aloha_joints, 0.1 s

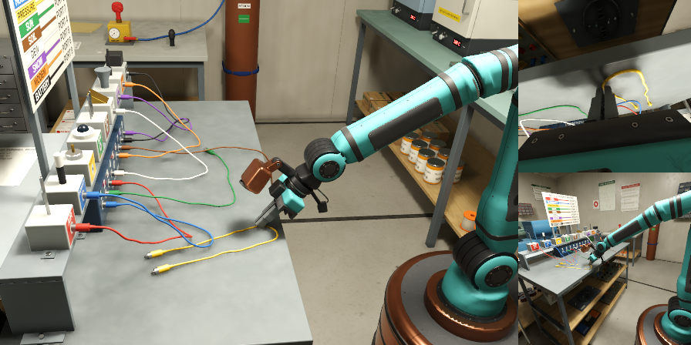R joints -3 -2 123 -1 19 2, 720 31 817, 64 2 -77, -4 100 0, 3. Base. Camera 842 980 1521, -10 -86 -51, -99 9 4
[-0.050, -0.039, 2.154, -0.025, 0.330, 0.035, 0.02, 0.000, 0.000, 0.000]

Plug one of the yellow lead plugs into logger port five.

[-0.047, -0.039, 2.155, -0.018, 0.324, 0.020, 0.00, 0.000, 0.000, 0.000]
